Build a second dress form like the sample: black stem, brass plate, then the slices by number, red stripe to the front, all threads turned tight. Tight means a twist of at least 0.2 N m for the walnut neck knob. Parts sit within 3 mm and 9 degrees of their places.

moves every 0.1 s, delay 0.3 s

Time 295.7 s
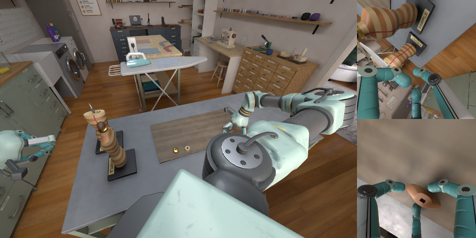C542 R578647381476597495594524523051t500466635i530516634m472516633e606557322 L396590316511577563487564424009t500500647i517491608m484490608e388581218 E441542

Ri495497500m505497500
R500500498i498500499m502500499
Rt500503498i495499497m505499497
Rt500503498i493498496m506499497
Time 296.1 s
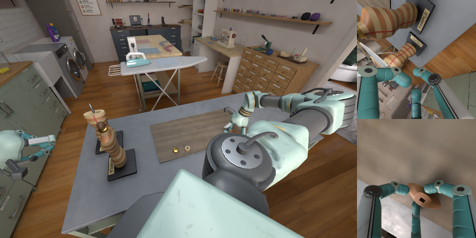C543 R578648381476597495594524523035t500477633i524511634m476512634e606557322 L396590316511577563487564424009t500500647i517491608m484490608e387581218 E441542

hold
Ri493499497
Rt500501500
hold
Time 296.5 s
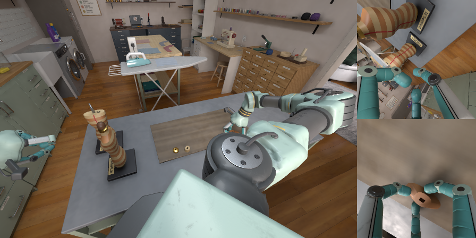C543 R578648381476597495594524523033t500480631i524511633m476511633e606557322 L396590316511577563487564424009t500500647i517491608m484490608e387581218 E441542

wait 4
R500498498
R500495498
R499489498
R496482498
R488475498
R477471496
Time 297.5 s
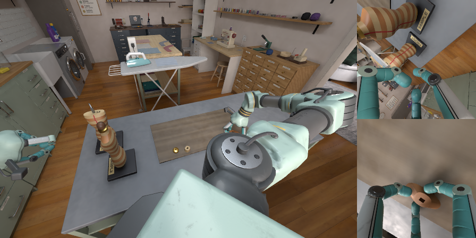C543 R578647380476597495594524523032t500481631i524511633m476511633e606557322 L396590316511577563487564424009t500500647i517491608m484490608e387581218 E441542

R463470496
R452471494e495490508
R444472494500499500500e492493513
R440473493e490496516
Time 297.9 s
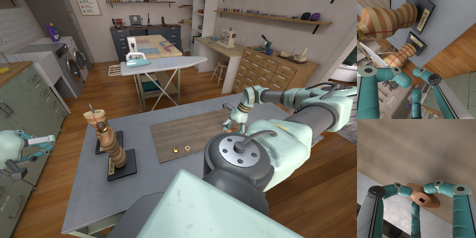C543 R573640380476597495594524523032t500481631i524511633m476511633e606553321 L396590316511577563487564424009t500500647i517491608m484490608e387581218 E441542

R439473494e486496522
R438474493e485497523
R438474493500499501500e482499526
R438474492e480502528
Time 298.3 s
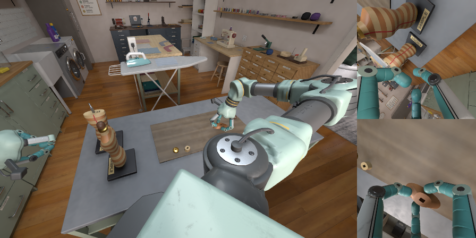C543 R554630378477597495594524524032t500481631i524511633m476511633e605549324 L396590316511577563487564424009t500500647i517491608m484490608e387581218 E441542

R439473493e477505530
R439472493500499500500
R439474493
R438474493
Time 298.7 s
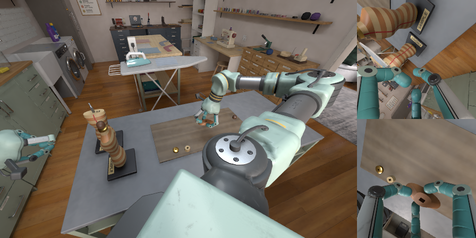C543 R530620376476597495594524525032t500481631i524511633m476511633e597549335 L396590316511577563487564424009t500500647i517491608m484490608e388581218 E441542

R438474493
R438474493500499501500
R439473493
R438473493
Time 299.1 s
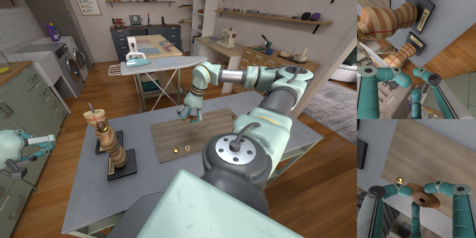C543 R508611374477597494594524526032t500481631i524511633m476511633e586551347 L396590316511577563487564424009t500500647i517491608m484490608e388581218 E441542

R438473493500499500500
R438474493
R439474493e436503526 Le501500502
R439473493
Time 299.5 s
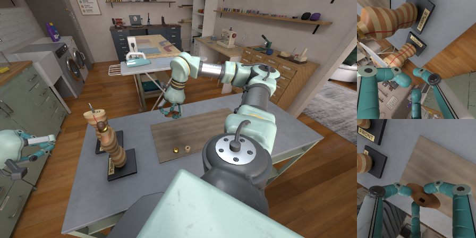C543 R489604373476597494593524526032t500481631i524511633m476511633e574553356 L397590316511577563487564424009t500500647i517491608m484490608e388581218 E441542

R439473493501499500500
R439473492
R439474492
R438473492500499501500
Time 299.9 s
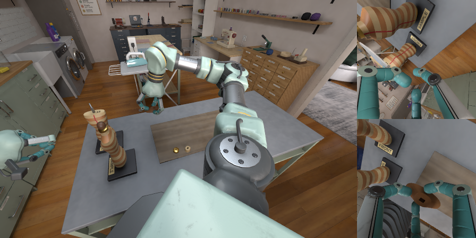C543 R468595371477597493593524527032t500481631i524511633m476511633e553555366 L397590316511577563487564424009t500500647i517491608m484490608e388581218 E441542

R439474493
R440476493
R441480493
R442484493
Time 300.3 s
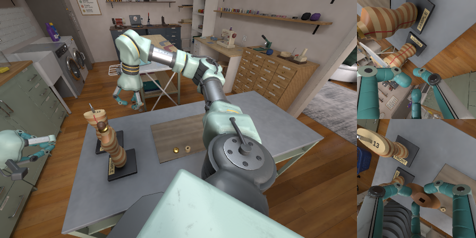C543 R446587369477597493593524528032t500481631i524511633m476511633e530552369 L397590316511577563487564424009t500500647i517491608m484490608e388581218 E441542

R444489493
R447493493
R451494494
R458495494
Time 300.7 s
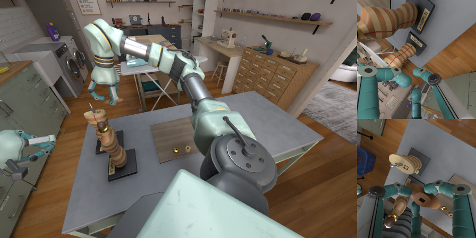C543 R425580367477597493593524529032t500481631i524511633m476511633e508547367 L397590316511577563487564424009t500500647i517491608m484490608e388581218 E441542

R469496495
R479497496
hold
R496498498
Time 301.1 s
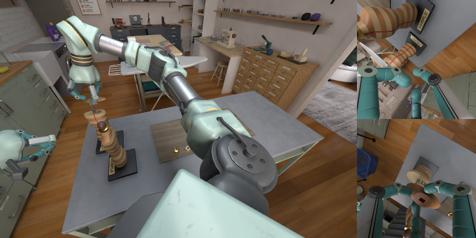C543 R408579366477597493593524529032t500481631i524511633m476511633e488543360 L397590316511577563487564424009t500500647i517491608m484490608e389581218 E441542

hold
hold
hold
hold
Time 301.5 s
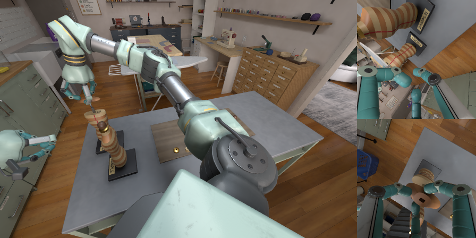C543 R404579365477597493593524529032t500481631i524511633m476511633e485542358 L397590316511577563487564424009t500500647i517491608m484490608e389581218 E441542

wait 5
R502498498
hold
hold
hold
hold
